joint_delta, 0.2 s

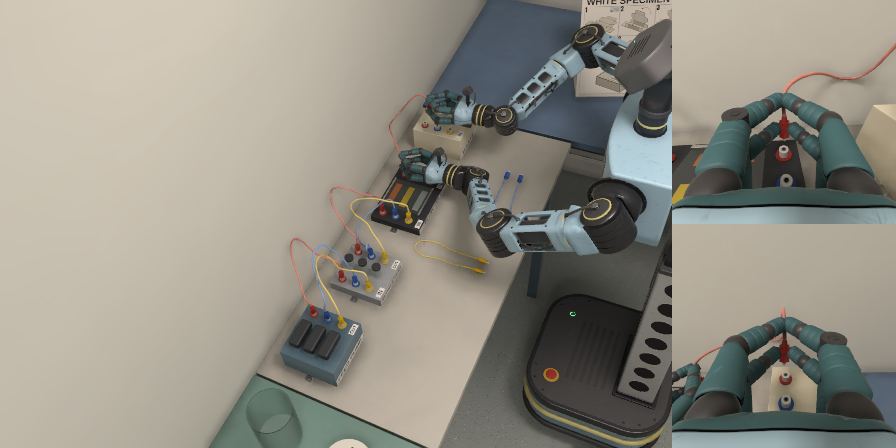R joints 71 47 -101 104 -29 -64 -158, 646 -187 180, 100 -1 -2, -1 -100 0, 0, tips 19 -3 130, 19 5 132, -19 11 130, -19 -10 130. L joints 57 2 -96 59 -38 -61 -155, 668 -37 89, 100 -8 -2, -8 -100 0, 0, tips 19 3 131, 19 -6 132, -19 -10 130, -19 11 131. Torso joints 684. Base. Camera 1 1263 1615, 38 -51 -77, -88 -45 -13

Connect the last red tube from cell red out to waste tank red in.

Rt500531477i500456459m500458465r500540466 L494495496487492501511500t500469475i500545456m500542464r500457463 B500500500
